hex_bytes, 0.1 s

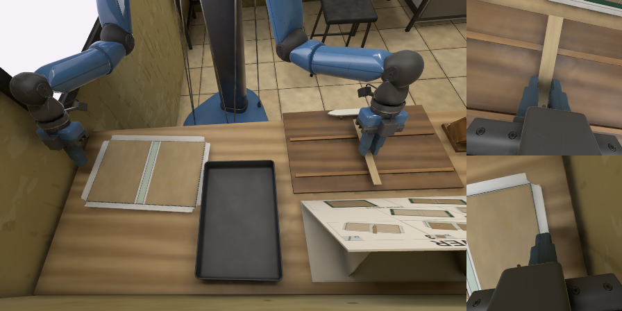R -497 553 305, -3 94 -34, -100 -1 7, 0. L 328 578 317, 0 94 -34, -100 0 0, 19. Base. Camera 620, -8 88 48, 100 9 0

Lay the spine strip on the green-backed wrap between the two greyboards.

800800800800800800FFF82C8CB798800800800D96800800800
